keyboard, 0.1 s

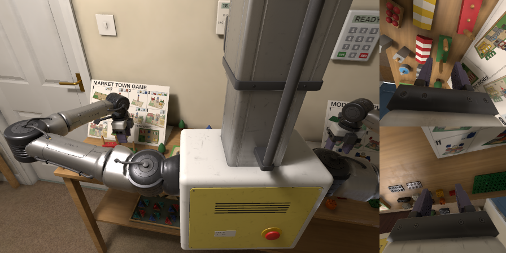R 595 528 637, 0 100 0, 99 0 -17, 51. L -290 577 759, 1 100 0, 5 0 100, 42. Base. Camera 676, 1 56 83, 100 -1 0

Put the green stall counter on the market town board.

L> f3
